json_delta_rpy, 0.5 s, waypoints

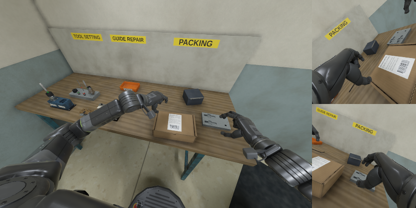R 438 -217 151, 51 38 -77, 82 5 57, 59, tips 15 10 124, 24 84 126, 6 84 126, -10 41 66, -22 39 59. L 494 91 147, 34 -22 -91, -77 49 -41, 40, tips 15 -8 124, 15 -84 125, 6 -44 74, -10 -40 66, -21 -39 59. Base. Head 14 42. Camera 84 19 561, 70 18 -69, 24 -97 -1

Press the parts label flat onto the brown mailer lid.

{"right": {"position": {"x": 0.0, "y": 0.2, "z": 0.0}, "thumb": {"thumb_x": -0.1, "thumb_y": 0.2, "thumb_z": -0.1}, "index": {"index_x": 0.0, "index_y": 0.2, "index_z": 0.0}, "middle": {"middle_x": 0.0, "middle_y": 0.2, "middle_z": 0.0}, "ring": {"ring_x": 0.0, "ring_y": -0.1, "ring_z": -0.6}, "little": {"little_x": 0.2, "little_y": 0.0, "little_z": 0.1}}, "left": {"position": {"x": -33.2, "y": 101.3, "z": 25.3}, "rotation": {"roll": 0.8, "pitch": 1.1, "yaw": 9.6}, "thumb": {"thumb_x": 0.0, "thumb_y": -0.5, "thumb_z": 0.0}, "index": {"index_x": 0.1, "index_y": -0.4, "index_z": -0.1}, "middle": {"middle_x": 0.0, "middle_y": 0.1, "middle_z": 0.0}, "ring": {"ring_x": -0.2, "ring_y": -0.1, "ring_z": 0.4}, "little": {"little_x": 0.4, "little_y": 0.0, "little_z": 0.1}}, "base": {"forward": 0.0, "left": -0.1, "turn_left": 0.0}}
